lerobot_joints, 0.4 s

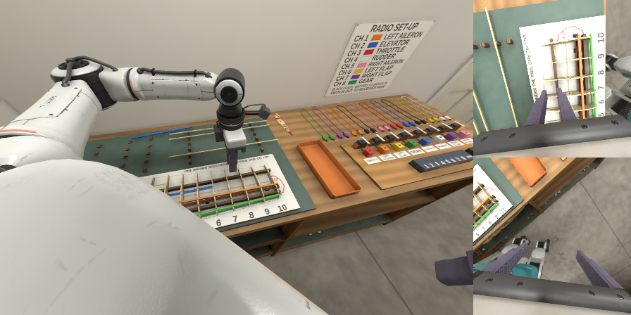R joints 131 60 -97 129 -56 98 -109, 296 -225 269, 0 0 -100, 0 -100 0, 128. L joints 87 57 -88 117 89 -90 17, 399 244 89, -2 0 -100, -67 -74 1, 26. Torso joints 395. Base. Head 34 49. Camera 135 44 501, 55 37 -75, 56 -83 0
{"right_j1.pos": 130.9, "right_j2.pos": 59.6, "right_j3.pos": -97.4, "right_j4.pos": 129.1, "right_j5.pos": -56.2, "right_j6.pos": 98.4, "right_j7.pos": -109.3, "right_grip.pos": 100, "left_j1.pos": 86.8, "left_j2.pos": 57.3, "left_j3.pos": -88.4, "left_j4.pos": 116.6, "left_j5.pos": 88.8, "left_j6.pos": -90.4, "left_j7.pos": 17.3, "left_grip.pos": 20, "t1.pos": 394.9, "forward.pos": 0.0, "left.pos": 0.0, "turn_left.pos": 0.0, "pan.pos": 34.3, "tilt.pos": 48.7}

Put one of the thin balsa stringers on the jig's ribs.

{"right_j1.pos": 130.7, "right_j2.pos": 59.7, "right_j3.pos": -97.6, "right_j4.pos": 129.3, "right_j5.pos": -56.5, "right_j6.pos": 98.2, "right_j7.pos": -109.3, "right_grip.pos": 100, "left_j1.pos": 86.0, "left_j2.pos": 52.5, "left_j3.pos": -89.0, "left_j4.pos": 95.1, "left_j5.pos": 87.7, "left_j6.pos": -88.4, "left_j7.pos": 0.2, "left_grip.pos": 20, "t1.pos": 397.1, "forward.pos": 0.0, "left.pos": 0.0, "turn_left.pos": 0.0, "pan.pos": 34.2, "tilt.pos": 48.7}
